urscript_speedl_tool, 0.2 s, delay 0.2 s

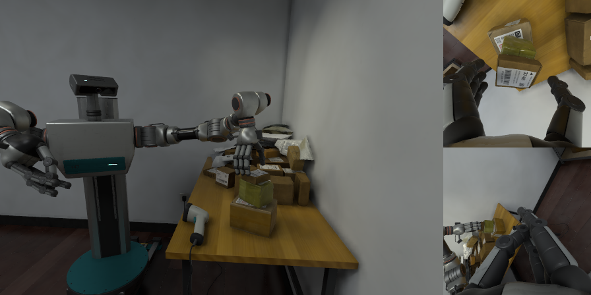R -376 186 490, 85 48 -21, -52 73 -44, 0, tips 0 26 136, 23 9 155, 0 33 156, -23 9 155. L 122 238 781, 18 98 -8, 67 -6 74, 110, tips 0 65 145, 23 -62 147, 0 -63 147, -23 -63 147. Base. Camera 474, 1 21 98, 100 -2 0

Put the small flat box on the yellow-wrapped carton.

speedl(in_tool([0.000, 0.000, 0.000, 0.00, 0.00, 0.00]), a=5) # right
rq_move(255) # right
set_thumb([0.000, 0.000, 0.000]) # right
set_index([0.000, 0.000, 0.000]) # right
set_middle([0.000, 0.000, 0.000]) # right
set_ring([0.000, 0.000, 0.000]) # right
speedl(in_tool([0.103, -0.031, -0.155, -0.02, -0.36, -0.02]), a=5) # left
rq_move(30) # left
set_thumb([0.000, 0.000, 0.000]) # left
set_index([0.000, 0.000, 0.000]) # left
set_middle([0.000, 0.000, 0.000]) # left
set_ring([0.000, 0.000, 0.000]) # left
set_base([0.000, 0.000, 0.00])
